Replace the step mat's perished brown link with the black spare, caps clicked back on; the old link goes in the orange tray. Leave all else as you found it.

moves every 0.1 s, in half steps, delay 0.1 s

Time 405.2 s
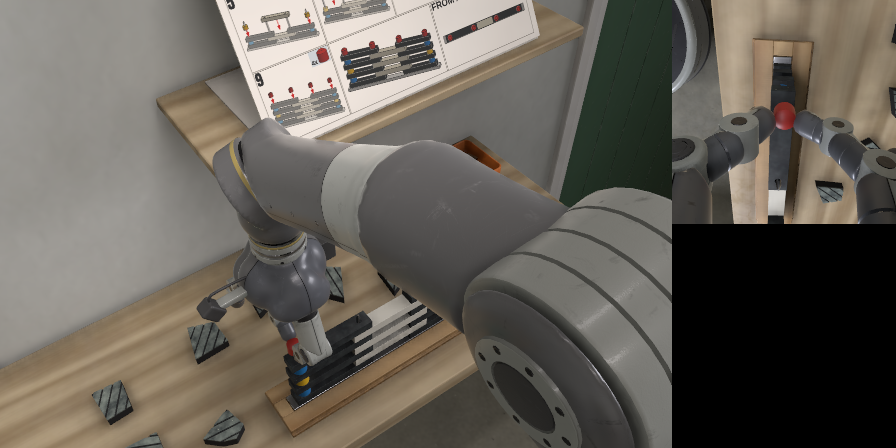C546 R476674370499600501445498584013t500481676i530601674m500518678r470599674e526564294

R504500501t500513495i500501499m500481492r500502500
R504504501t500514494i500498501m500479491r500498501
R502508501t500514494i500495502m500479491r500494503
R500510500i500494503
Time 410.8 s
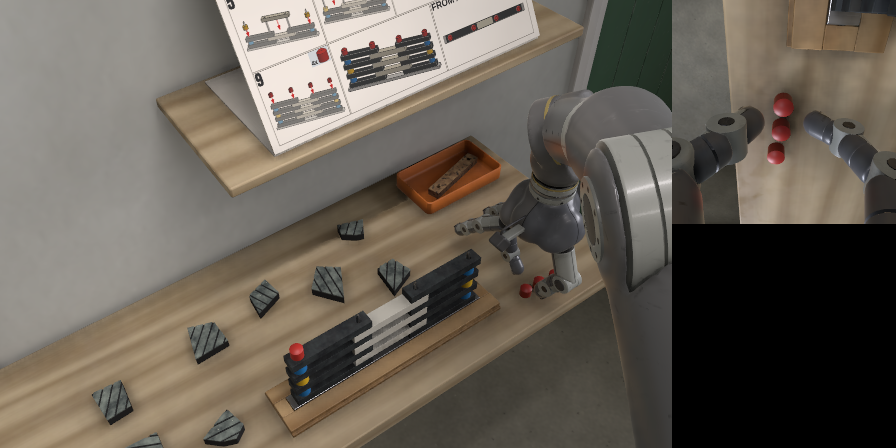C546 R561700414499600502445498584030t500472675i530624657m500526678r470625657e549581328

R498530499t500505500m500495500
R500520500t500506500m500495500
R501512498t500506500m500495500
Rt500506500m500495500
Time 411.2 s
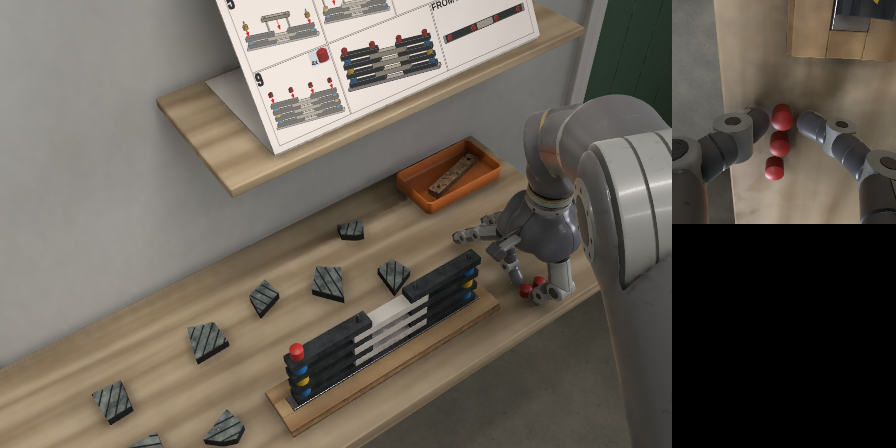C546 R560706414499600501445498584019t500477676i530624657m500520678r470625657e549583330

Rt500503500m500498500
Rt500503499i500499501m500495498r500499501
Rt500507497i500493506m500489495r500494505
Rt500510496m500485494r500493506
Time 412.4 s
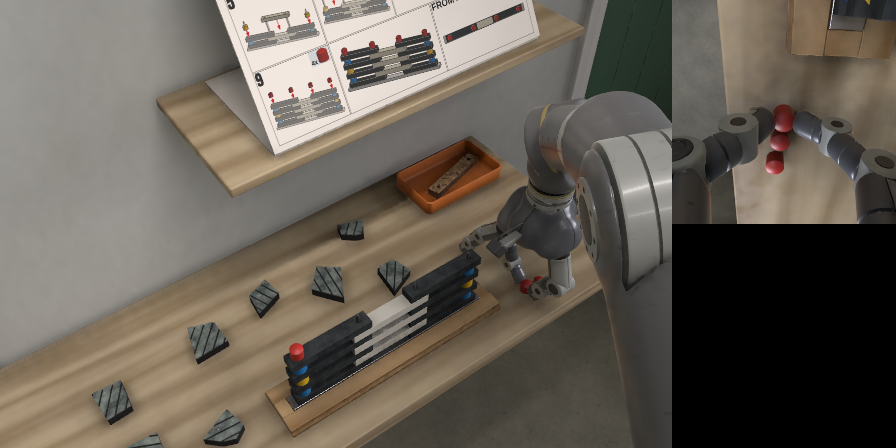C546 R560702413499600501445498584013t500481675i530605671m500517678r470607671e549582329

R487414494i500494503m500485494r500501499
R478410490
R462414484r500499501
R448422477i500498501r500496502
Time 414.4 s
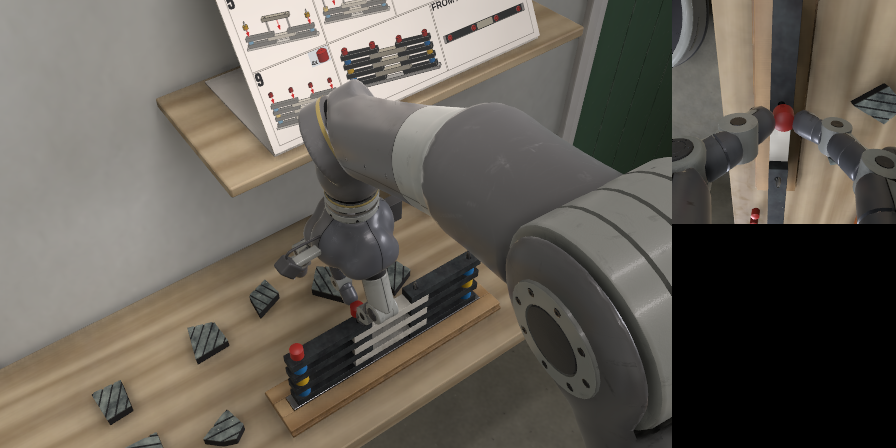C546 R495674383499600501445498584013t500481676i530594676m500517678r470595676e531564299

R502500501
hold
hold
hold
Rt500514495i500503499m500478491r500503499
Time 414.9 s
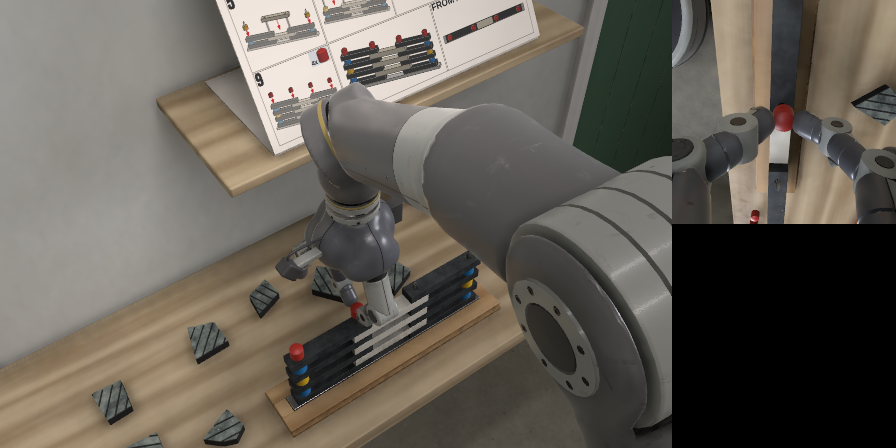C546 R496674383499600502445498584013t500481676i530594676m500517678r470595676e531564299

Rt500523489i500505498m500465481r500505498
R501504498t500529485i500503499m500457473r500503499
R501508498i500499500r500499500
R500510500m500457474r500497501
R500510500
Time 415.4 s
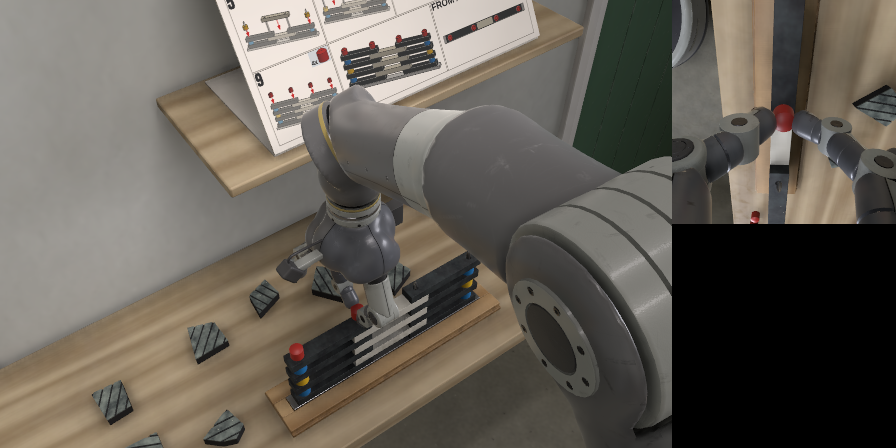C546 R496675383499600502445498584011t500482675i530597675m500516677r470598675e531564299

R500510500i500499500r500499501
R500510500
R500510500
R500510500
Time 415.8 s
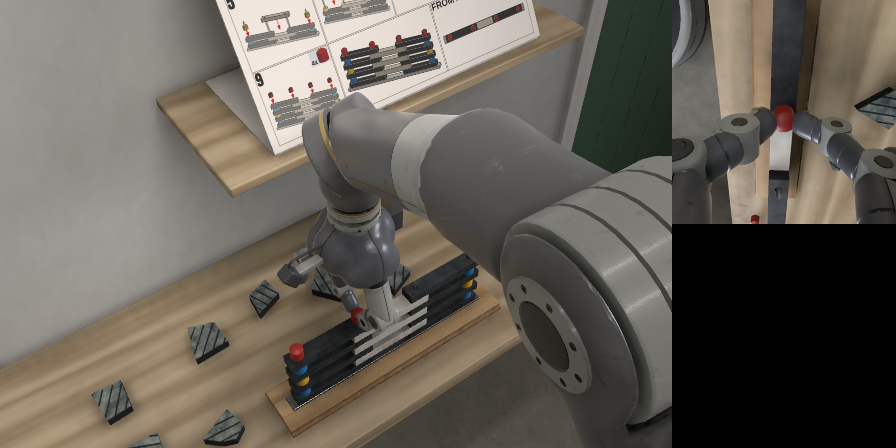C546 R496678383499600502445498584011t500482675i530595676m500516677r470596676e531565300

R500514500
R500518500
R500518500
R500500500
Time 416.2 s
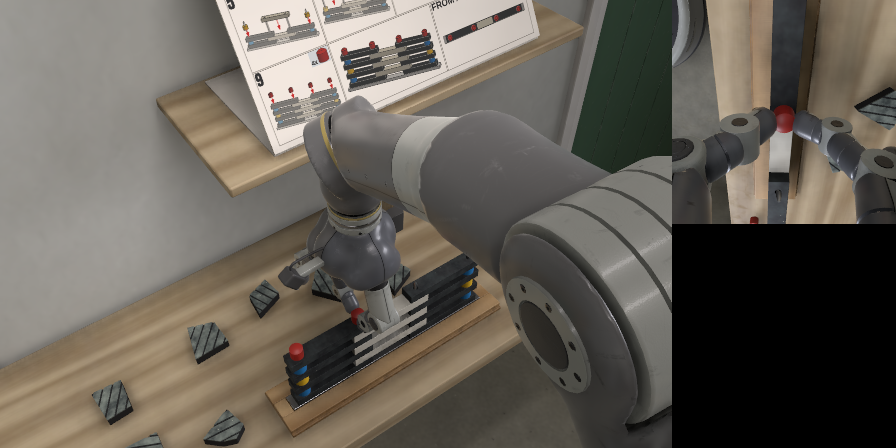C546 R496678383499600502445498584010t500483675i530595676m500516677r470595676e531565300

hold
hold
hold
hold
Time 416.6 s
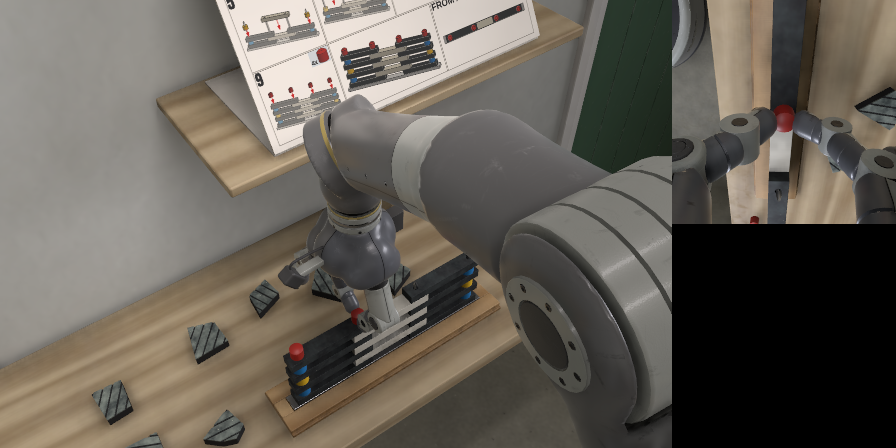C546 R496678383499600502445498584010t500482675i530595676m500516677r470595676e531565300

hold
Rt500515494m500476490
R500500500t500501500m500499500
Rt500499500m500501500
Rt500498500m500502500
R500500500t500497499m500503499
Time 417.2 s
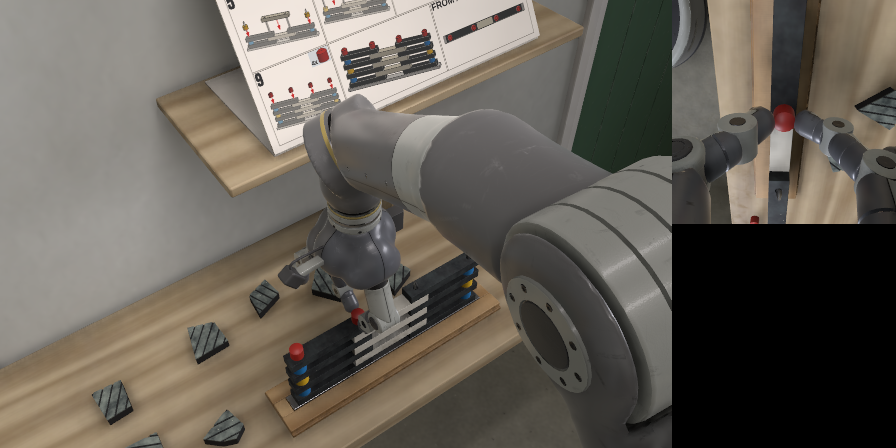C546 R496678383499600502445498584015t500480675i530595676m500518678r470595676e531565300

R500496500t500494500i500508496m500507500r500508496
R500484500t500492500i500516491m500507500r500517491
R505474503t500494501i500522487r500517490
R527472513i500519488m500502500r500516489
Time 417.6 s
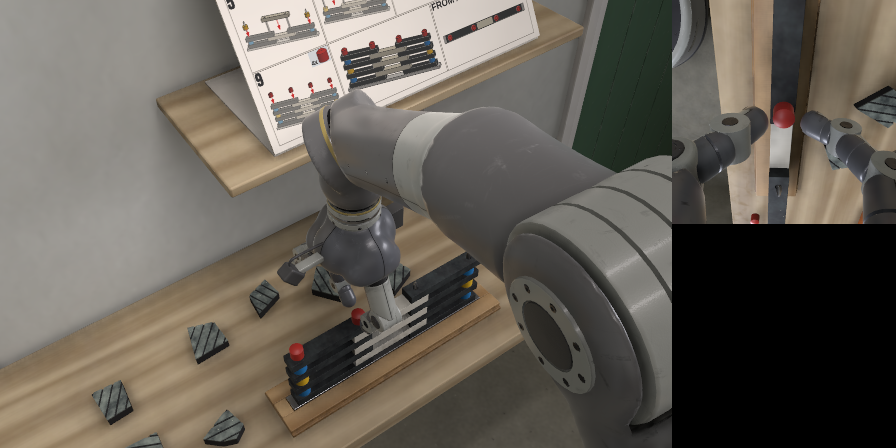C546 R496676383499600502445498584027t500474675i530605670m500524678r470606671e531564300

R555476525i500514490r500514490
R575484536i500508494r500511491
R586490541i500505496
R589496543r500503497
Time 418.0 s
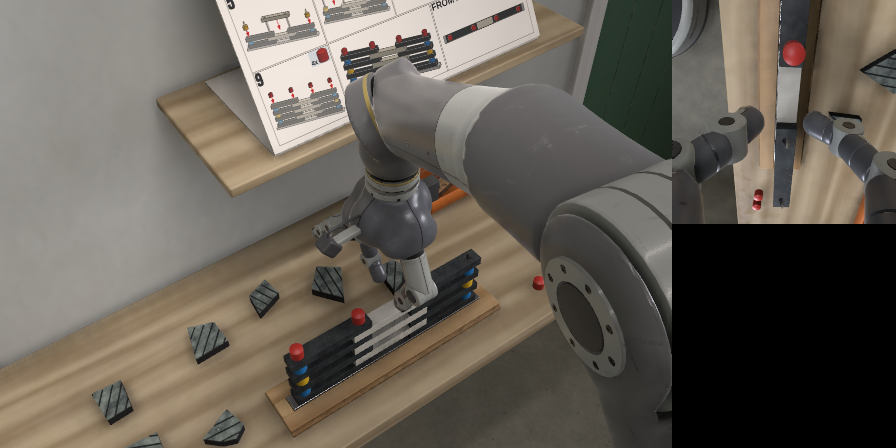C546 R509671389499600502445498584030t500472676i530623658m500526678r470622659e535563301

R589498543i500501499
R588498542r500501499
R589500543
R589504543
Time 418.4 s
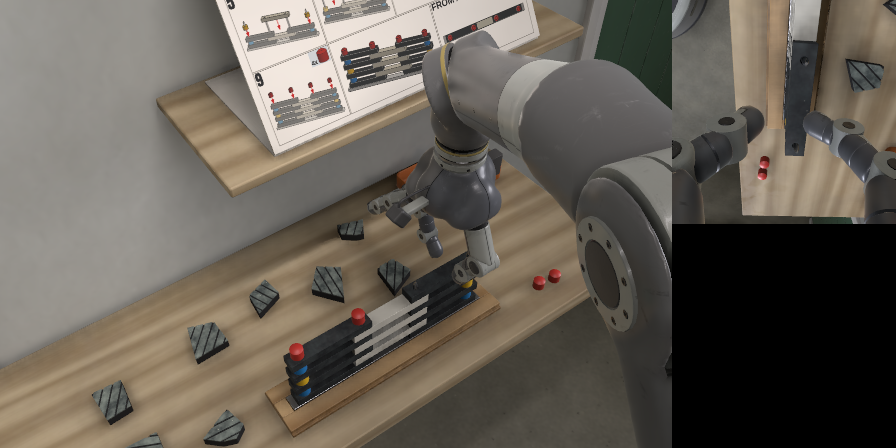C546 R529670399499600501445498583030t500472676i530624657m500526678r470624657e541565306

R589508543
R588516542
R586526541
R580540539
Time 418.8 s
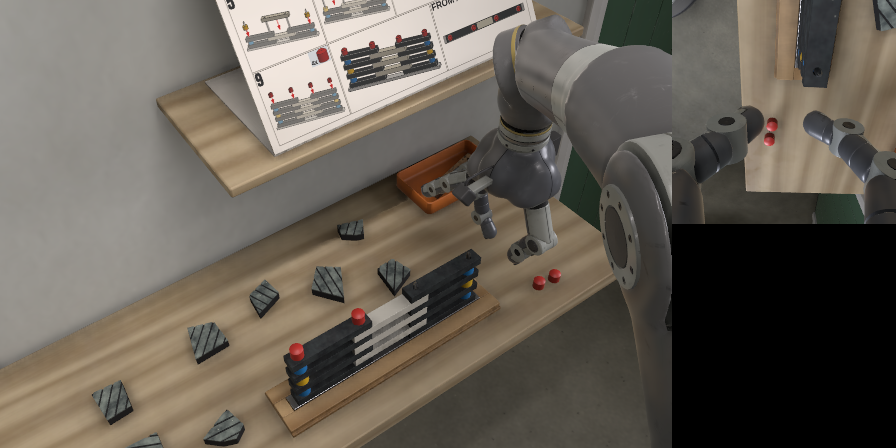C546 R549673409499600501445498584030t500472676i530625657m500526678r470624657e547569314

R570552535
R559568527e512534544
R546578521
R527576513
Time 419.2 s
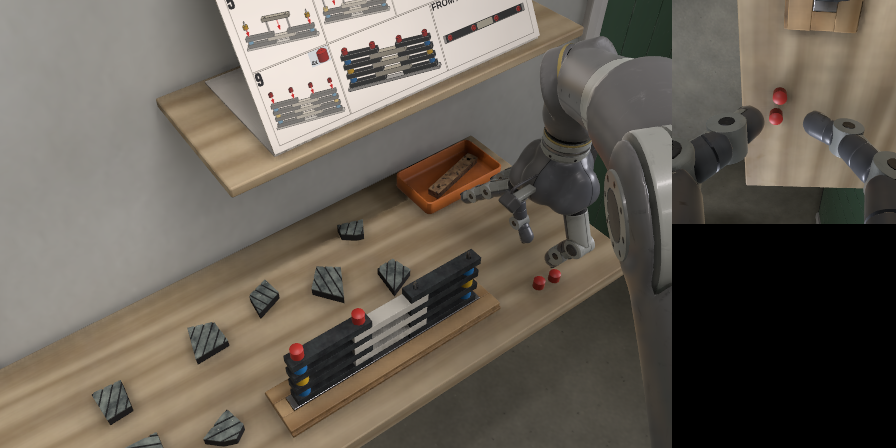C546 R563686416499600501445499584030t500472676i530625657m500526678r470624657e551576324

R513568506
R503548502
R500530500
R501514498
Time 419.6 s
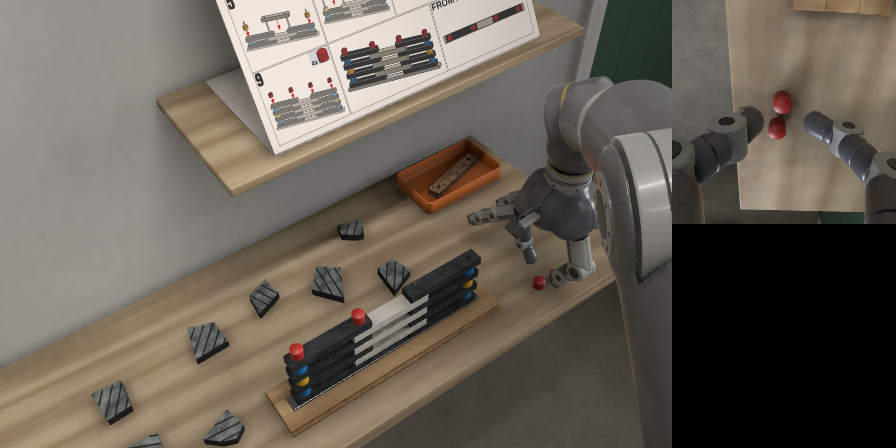C546 R566699417499600501445498584030t500472676i530625657m500526678r470624657e553582331

hold
hold
hold
hold
R497516501t500505500m500496500
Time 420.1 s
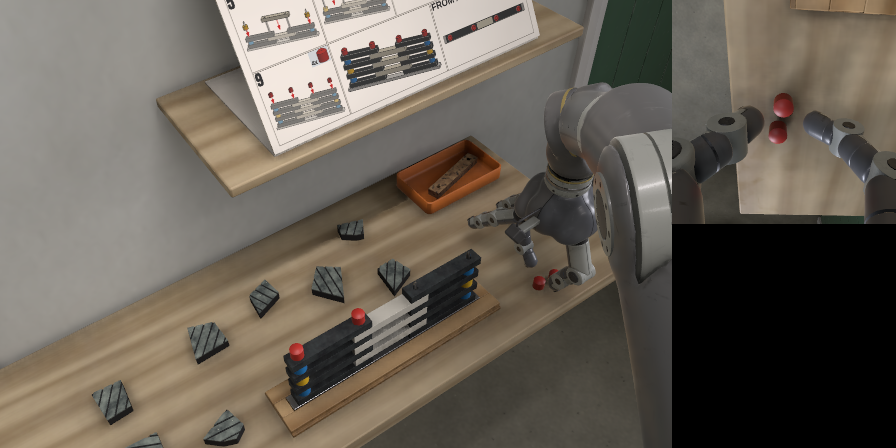C546 R566701417499600502445498584030t500472676i530625657m500526678r470624657e553583331

R496530499
R498530499t500505500m500496500
R500518500t500505500m500496500
Rt500505500m500496500
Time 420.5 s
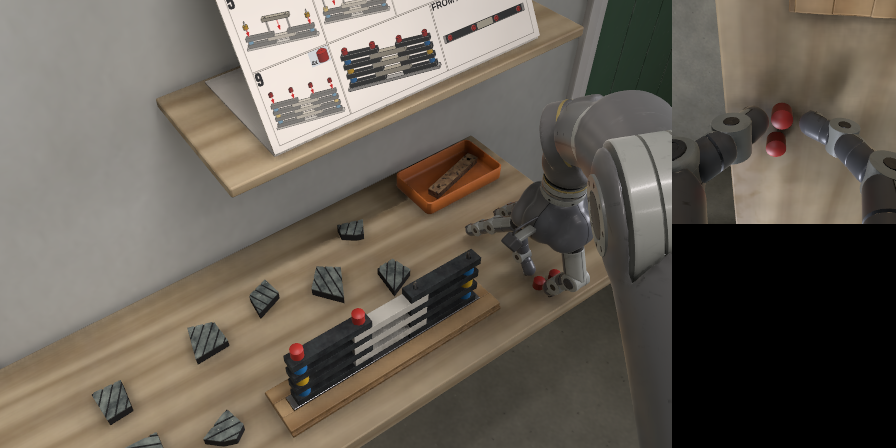C546 R566705417499600501445498584023t500476676i530625657m500522678r470624657e552585333

R498504499t500505500m500496500
Rt500505500m500496500
Rt500505500m500499500
Rt500503499i500499501m500495499r500499501
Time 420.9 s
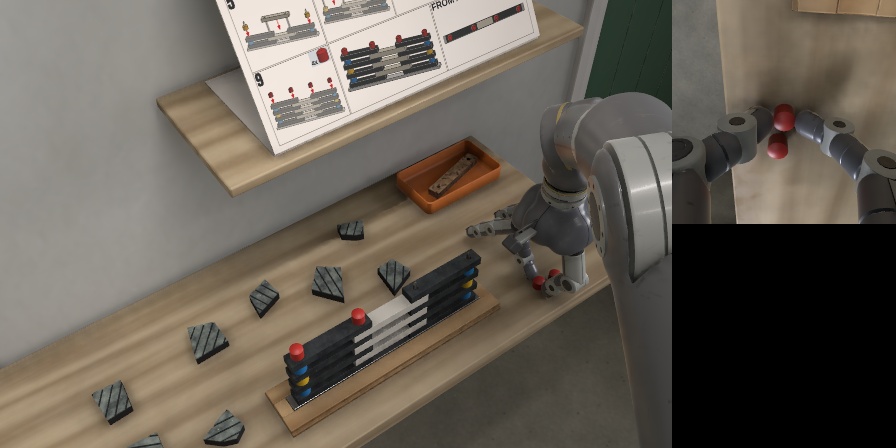C546 R566706417499600501445498584015t500480676i530625657m500519678r470624657e552585333

Rt500506497i500494505m500490496r500496503
Rt500509496i500493506m500485494r500493506
Ri500493506r500492506
Rt500509497i500492506m500486495r500492506
R497500501i500492506r500492506
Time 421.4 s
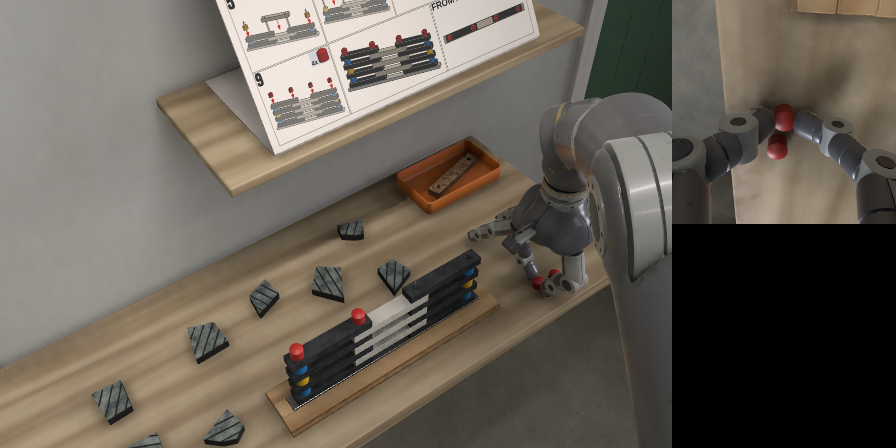C546 R566706417499600501445498584013t500481675i530618662m500517677r470618662e552585333

R497484501i500492506r500492505
R498464499t500508498i500492505m500488496r500492505
R498436499t500505499i500492505m500493498r500492505
R492416497t500504499i500496502m500494498
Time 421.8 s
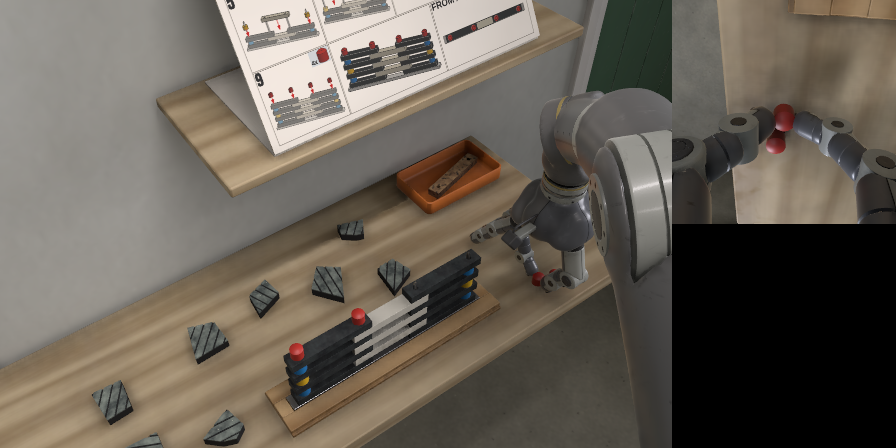C546 R566702417499600502445498584013t500481676i530609669m500517678r470609668e552583332

R481406492i500497502r500495503
R470404487t500505498i500497502m500491497r500494503
R455410482t500506497i500496502m500490496r500494504
R439422476t500507497i500497501m500488495r500494503
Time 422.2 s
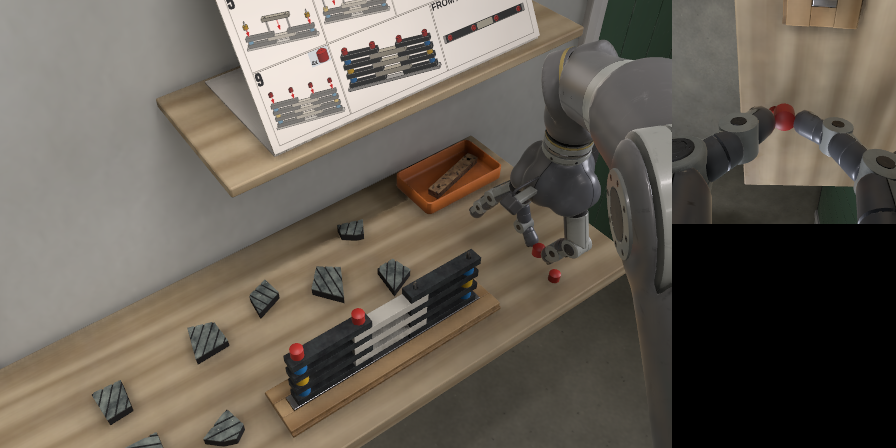C546 R562682415499600502445497584013t500481676i530604672m500518678r470602672e551575323

R423440468t500508497i500498501m500487495r500495503
R414458464t500509497i500497501m500486495
R406474461i500496502
R403486462t500508497m500488495
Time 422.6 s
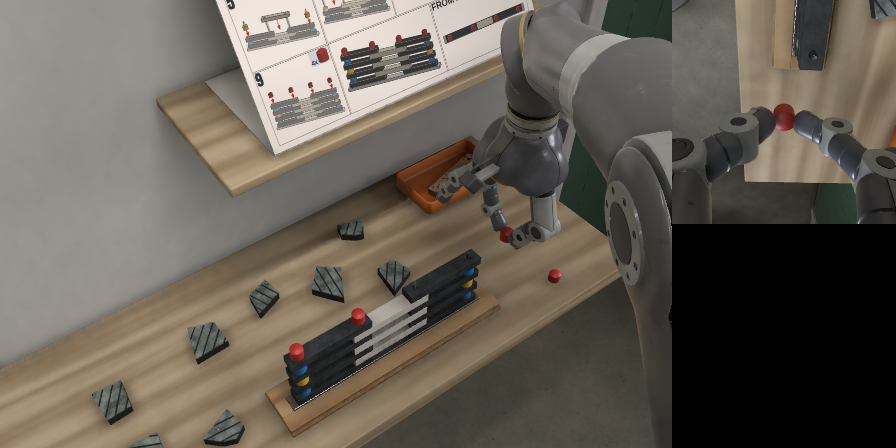C546 R546668408499600502445498584013t500481676i530600674m500517678r470596676e547568313

R403498462t500506498i500496502m500490496r500499500e466490472
R406510461t500507497i500497501m500488495e465496477
R421522467t500506498m500489496
R442530476t500507497m500488495
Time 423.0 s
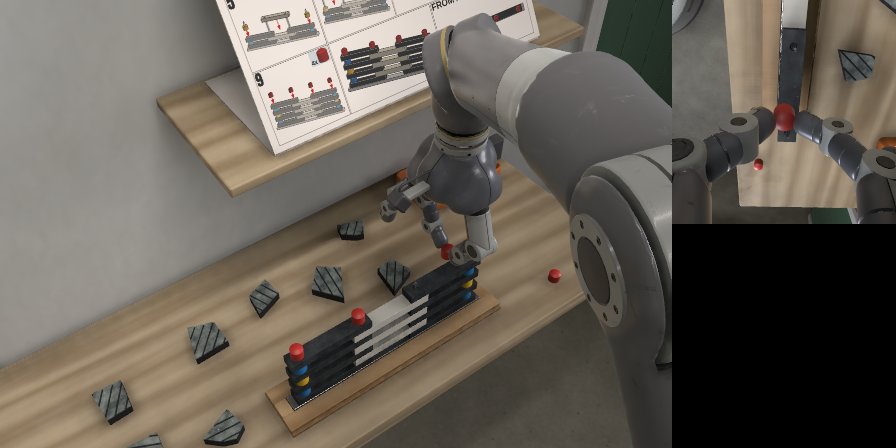C546 R524668400499600502445498584013t500481676i530595676m500517678r470594676e539565306

R467532488t500505499m500493498
R484526494t500504499i500503499m500494498r500503499
Ri500505498r500505498
R501504498i500506497r500506497
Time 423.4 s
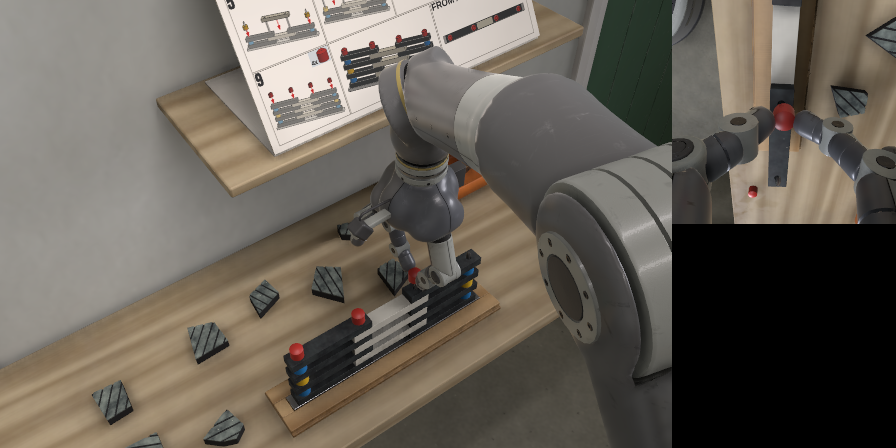C546 R515674396499600502445498584013t500481676i530595676m500517678r470595676e536566306

Rr500505498
hold
Rt500505498i500503498m500492497r500503498
R502500501t500510496m500485494
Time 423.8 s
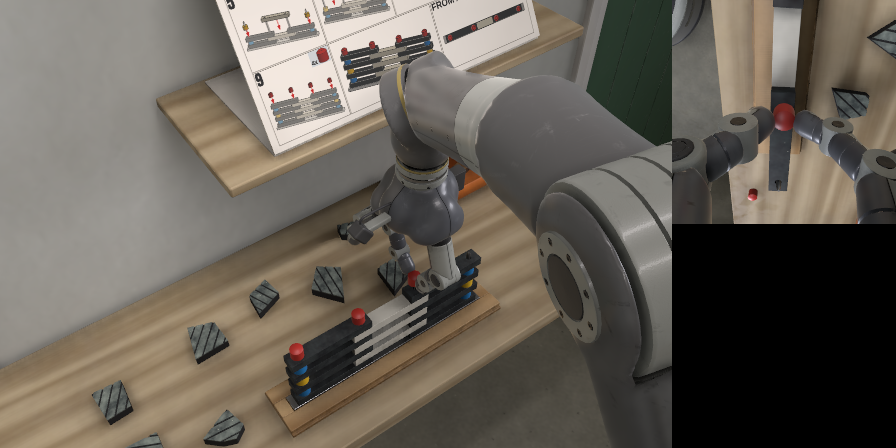C546 R515675396499600502445498584014t500481676i530601673m500517678r470602673e536566306

R504502501t500514494i500499500m500479491r500499500
R504506501i500496502r500496502
R500508500i500495503r500494503
R500510500i500495503m500479491
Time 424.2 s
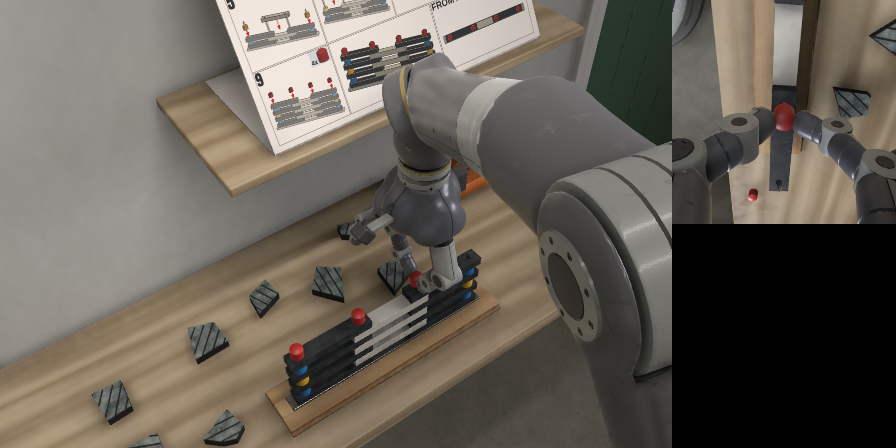C546 R516675396499600502445498584012t500482675i530600673m500517677r470600673e536566307

R500510500r500496502
R500510500
R500510500
R500510500
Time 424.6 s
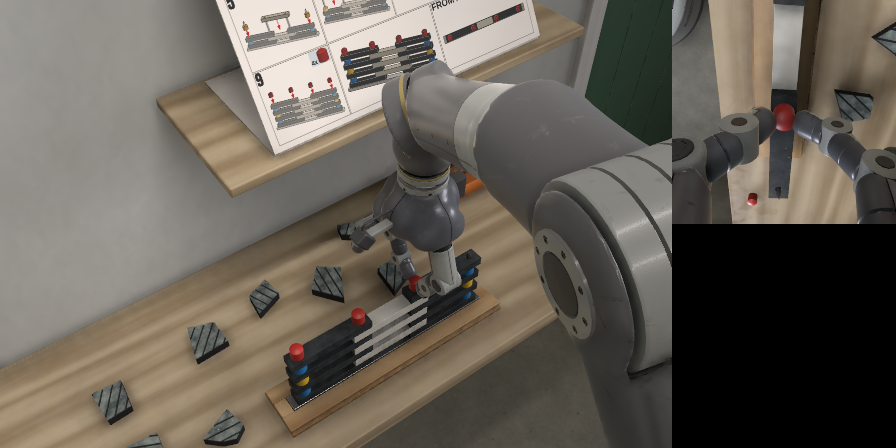C546 R516678396499600502445498584012t500482675i530596676m500517677r470596676e536567307

R500514500t500516494i500499500m500475489
R500518500t500519492m500471486
R500518500t500522490m500467483
R500518500t500525488m500463480r500499500
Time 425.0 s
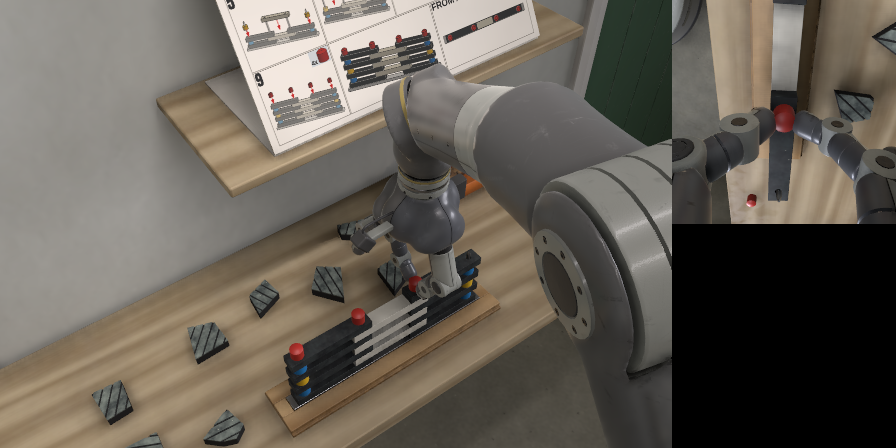C546 R516679396499600502445498584011t500482675i530595676m500516677r470595676e536567308

Rt500527487m500460478
R498500499t500528485m500459476
Rt500528486
hold
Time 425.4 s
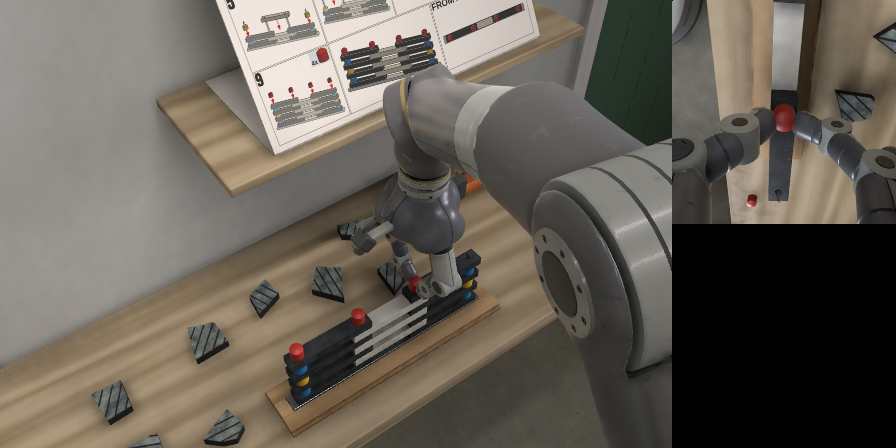C546 R516679396499600502445498584010t500482675i530595676m500516676r470594676e536567308

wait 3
R498500499t500515494m500477490
Rt500499500m500499500
Rt500498500m500501500
R498500499t500497500m500502500
Rt500497500m500503500
R498496499t500494500i500509496m500506500r500509496
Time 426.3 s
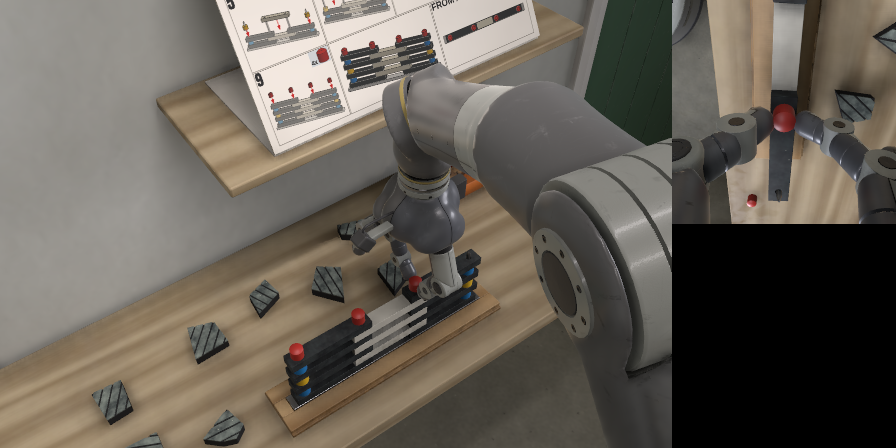C546 R516678396499600502445498584015t500480675i530595676m500518677r470594676e536567308

R500484500t500494500i500519490m500507500r500516492
R506470502i500520489m500505501r500521488
R530466513t500497501i500516489r500519488
R558470524i500511491r500514489
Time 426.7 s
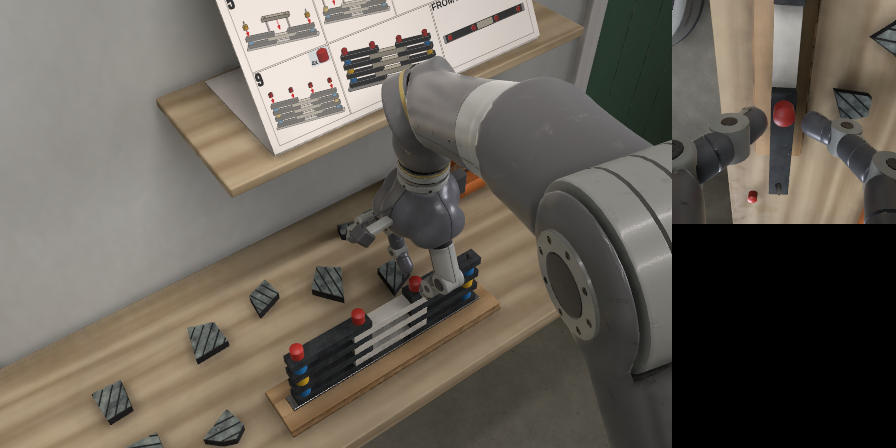C546 R516675396499600502445498584027t500474675i530611668m500524677r470609669e537566307

R580482535i500509493r500509493
R593492541r500504496
R599500542i500504497r500505496
R599504542
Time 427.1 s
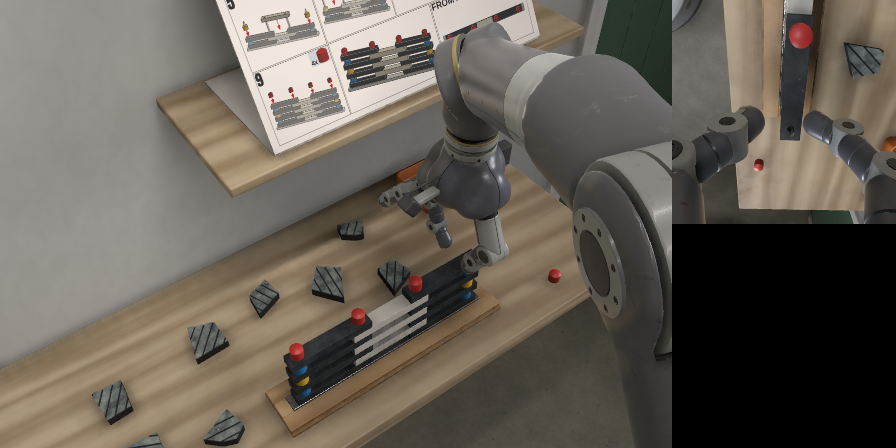C546 R533670403499600502445498584030t500472676i530623658m500525678r470621660e542567310

R598512541
R594522539
R590536538
R585550535
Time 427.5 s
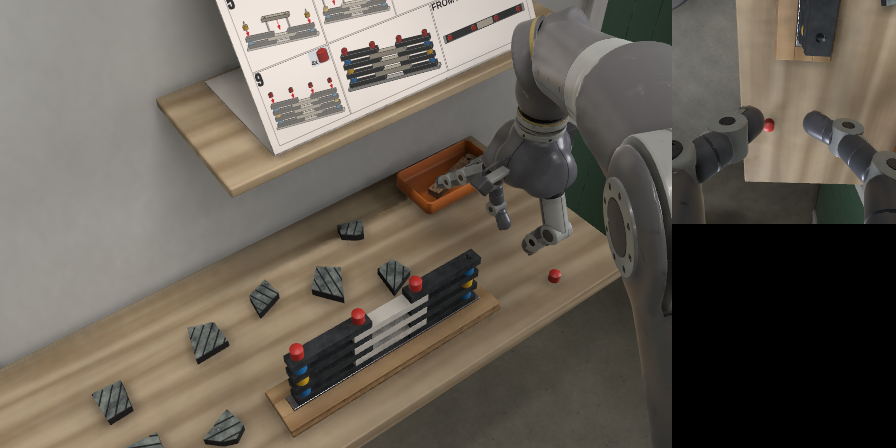C546 R554673413499600501445498584030t500472676i530625657m500525678r470625657e549572319

R572568529
R555582522
R533582515
R516572508e499528526
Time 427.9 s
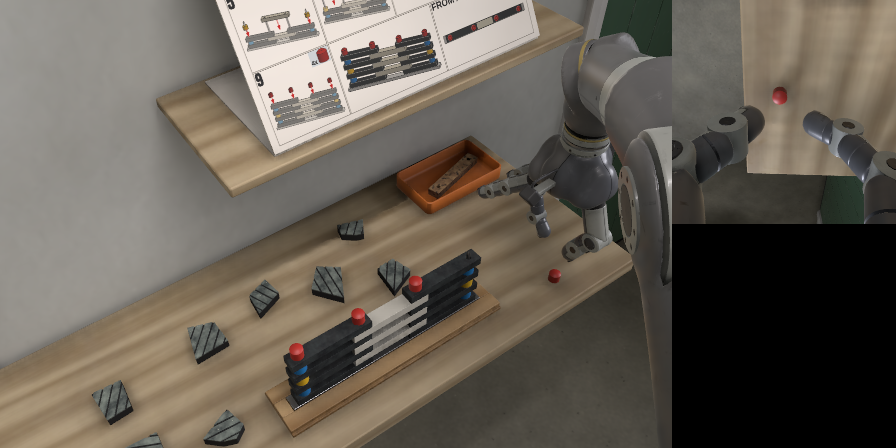C546 R571688419499600501445499584030t500472676i530625657m500525678r470625657e556580329

R503552502
R500532500
R501514498
hold
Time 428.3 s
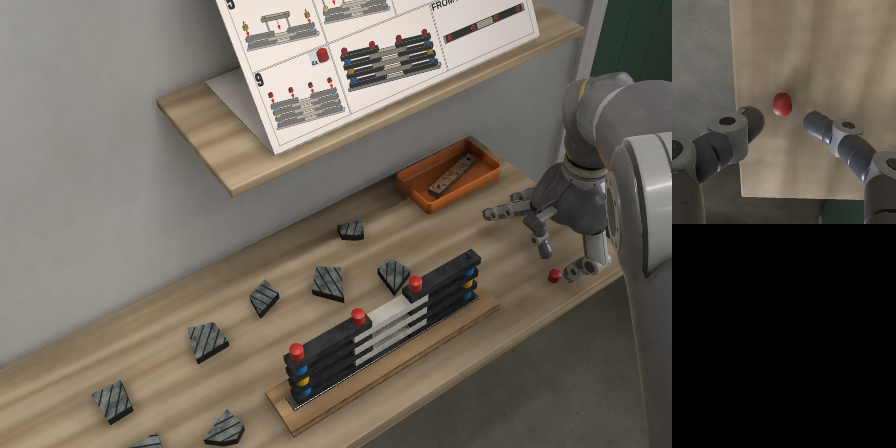C546 R573700420499600501445498584030t500472676i530625657m500525678r470625657e556585334

hold
hold
R497516501t500505500m500496500
R496530499t500506500m500495500
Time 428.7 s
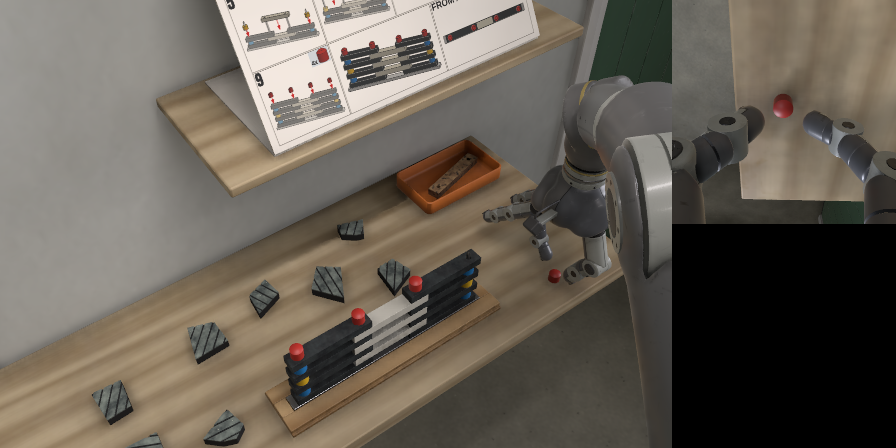C546 R573700420499600502445498584030t500472676i530625657m500525678r470625657e556585334

R498530499m500495500
R500518500t500506500m500495500
R500508500t500506500m500495500
Rm500495500
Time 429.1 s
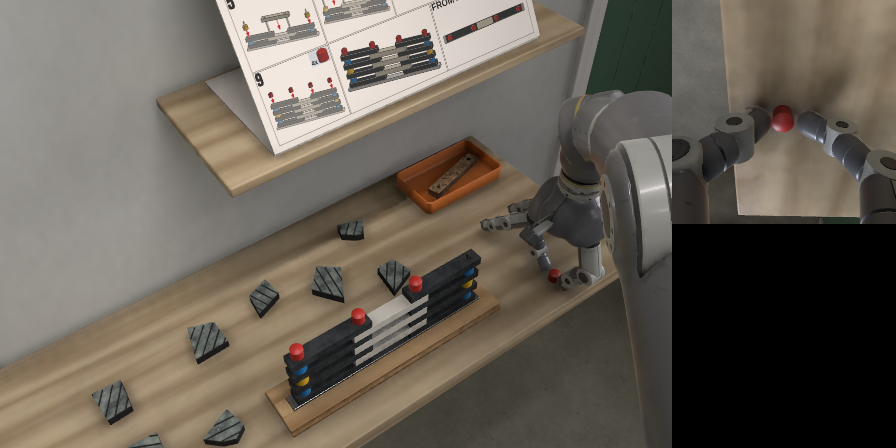C546 R573706420499600501445498584019t500478676i530625657m500520678r470625657e556587335

Rt500501500m500499500
Rt500504498i500499501m500494497r500498502
Rt500508497i500495504m500489495r500494505
Rt500510496i500491507m500485494r500493506
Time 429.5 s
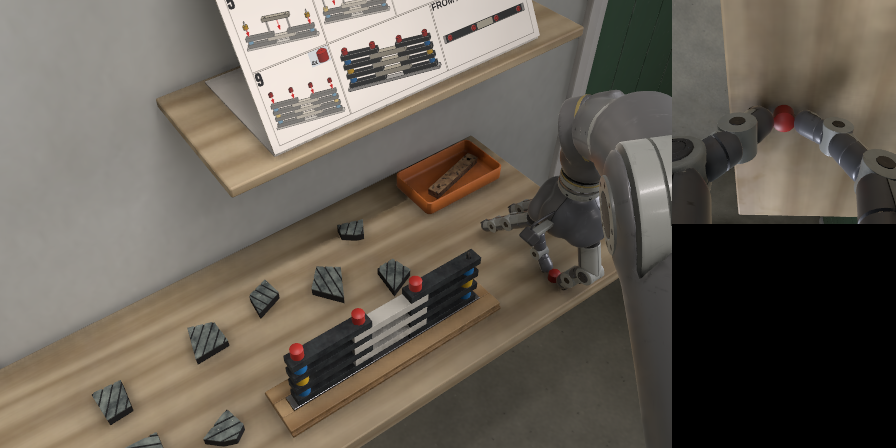C546 R573706420499600501445498584014t500480676i530624658m500518678r470624657e556588335

Rt500510496i500492507m500487495r500493506
Ri500492506m500487495r500492506
Ri500492506r500492506
R498500499i500492505r500492506
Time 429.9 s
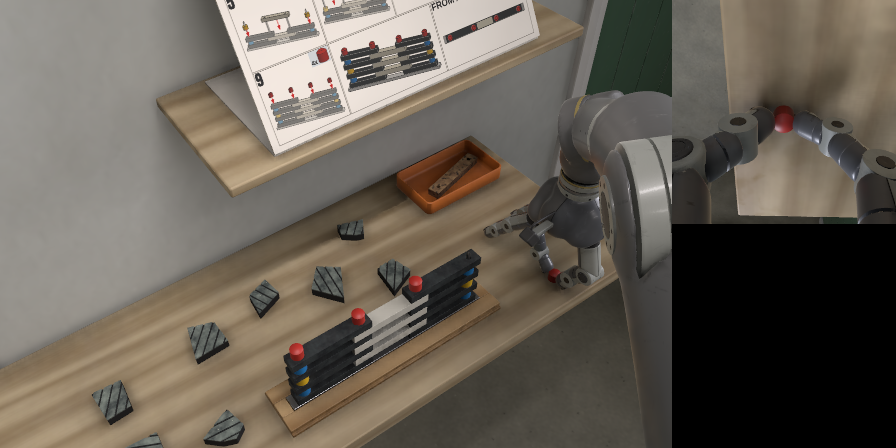C546 R573706420499600501445498584013t500481675i530614666m500517677r470615665e556588335

R498486499i500492505r500492505
R498464499i500492505
R497438501i500492505r500497502
R494418498r500495502
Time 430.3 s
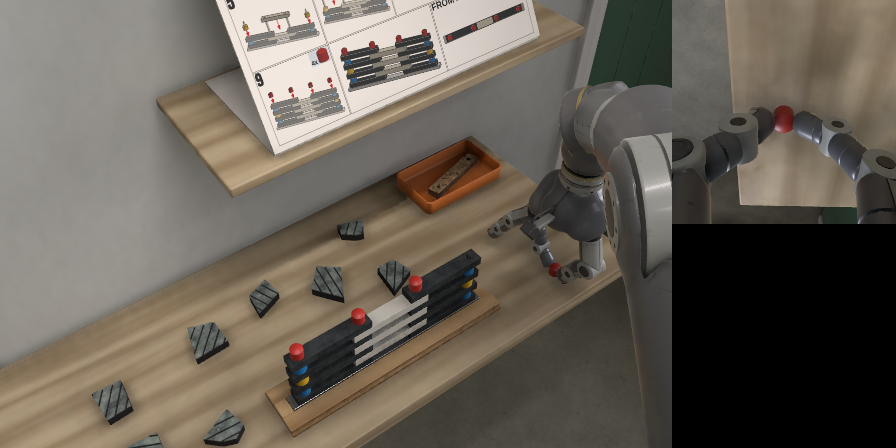C546 R572700420499600502445498584013t500481675i530604672m500517677r470606671e556586334

R484408494
R472404491
R456412487r500495503
R439422483r500494503
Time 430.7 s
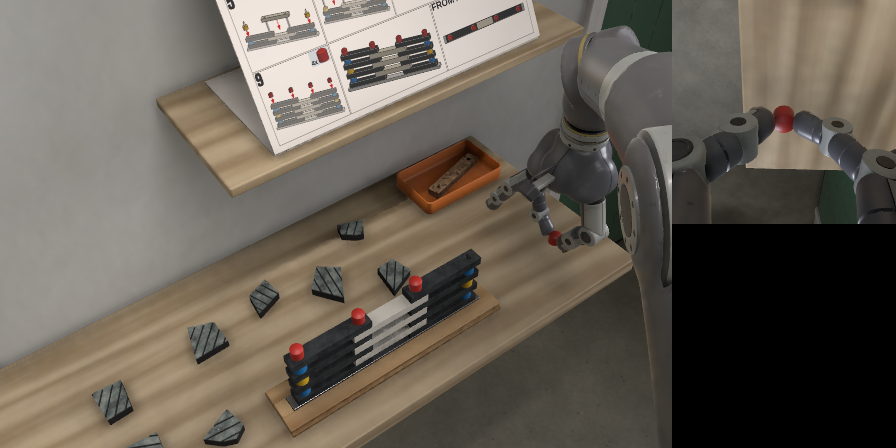C546 R567680419499600502445497584013t500481675i530600675m500517677r470601673e554578327

R425438479
R416454475
R408472472
R408488472
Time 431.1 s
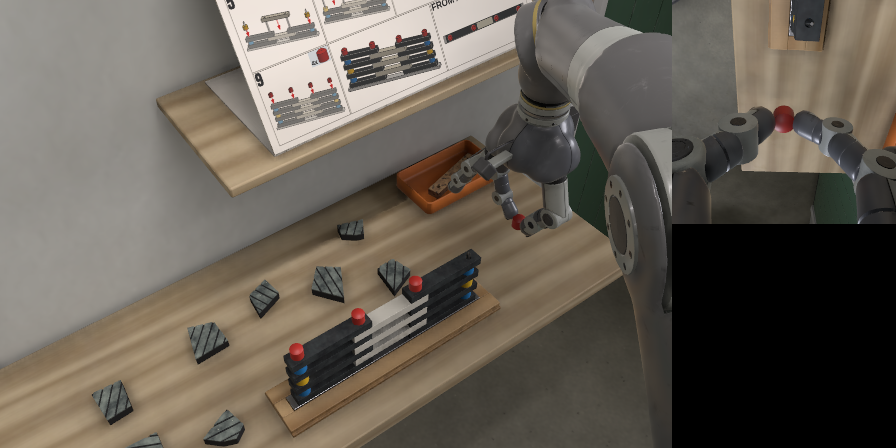C546 R550668414499600502445498584013t500481675i530600675m500517677r470595676e549571318

R426514477
R450536486
R476538493
R491528499
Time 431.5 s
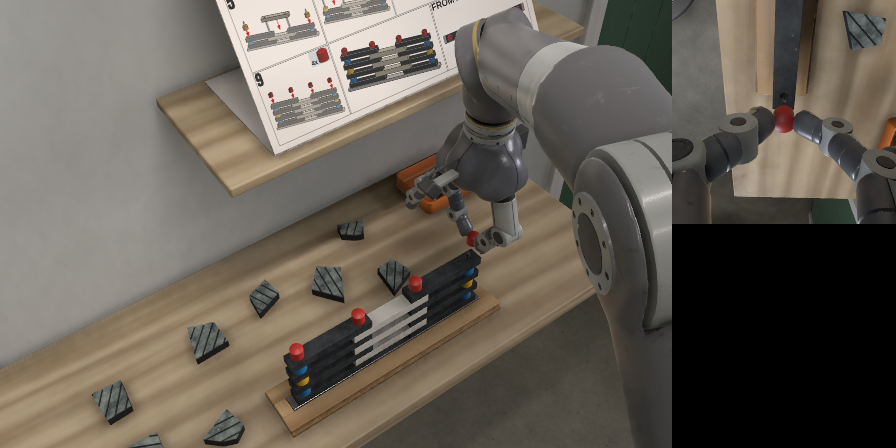C546 R536672409499600502445498584013t500481675i530600675m500517677r470595676e543570315

R498514499
hold
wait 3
Rt500517493i500502498m500476489r500503498
R501502498t500526487i500503498m500462479r500504498
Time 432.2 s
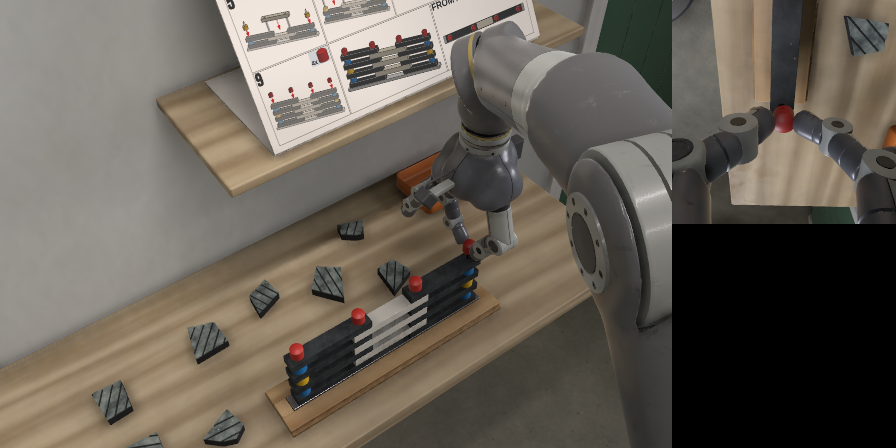C546 R535674409499600502445498584013t500481675i530600675m500517677r470595676e543571316

R501504498t500529485i500501499m500458475r500502499e491502499
R501508498i500497501r500499500
R500510500i500496502r500497501
R502510501i500495502
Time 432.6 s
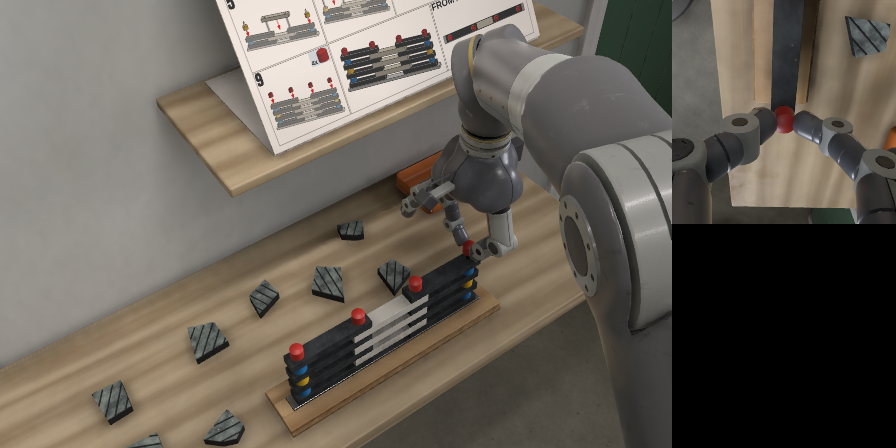C546 R535675409499600502445498584011t500483675i530600674m500517677r470598675e541571316

R500510500i500496502r500499501
R500510500
R500510500
R500512500
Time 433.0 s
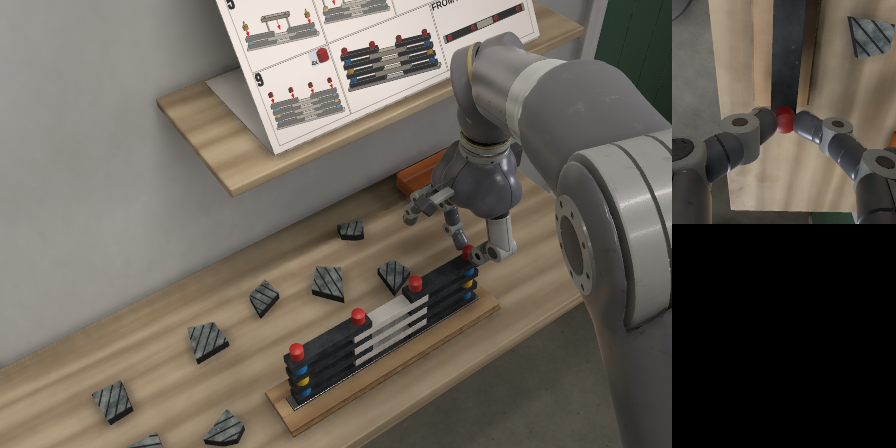C546 R535678409499600502445498584011t500483675i530595676m500517677r470596676e541572316

R500516500
R500518500
R500500500500500500500
hold
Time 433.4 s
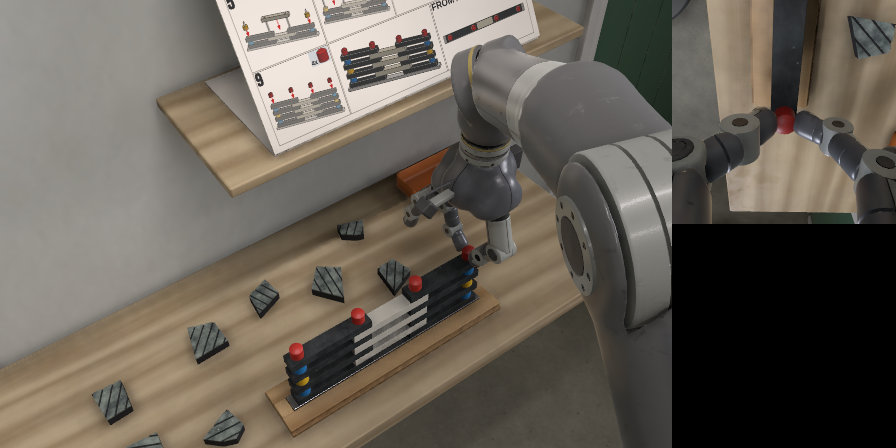C546 R535678409499600502445498584011t500483674i530595676m500517677r470595676e541572317

hold
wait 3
Rt500523489m500462479r500499500
R500500500t500510496m500483493
Rt500499500m500500501r500501500
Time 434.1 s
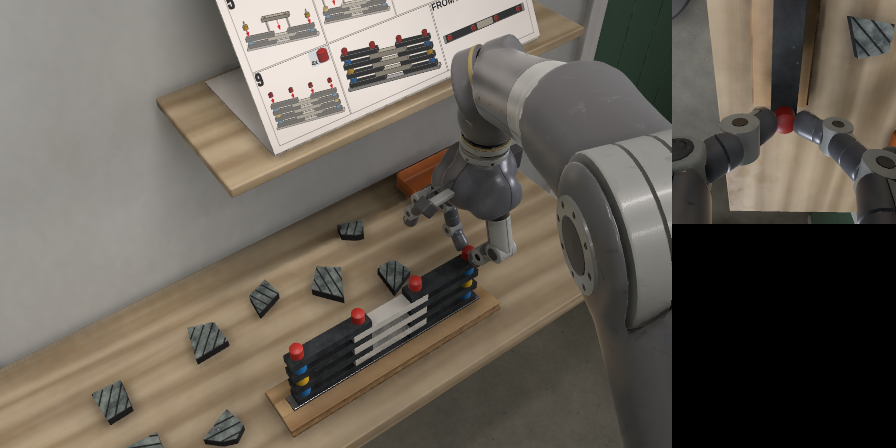C546 R535678409499600502445497584011t500483674i530595676m500517677r470595676e541571316

Rt500499500m500502500r500501500
R500500500t500498500m500503500
R500498500t500497500m500504500
R500486500t500489500i500512494m500511500r500512494
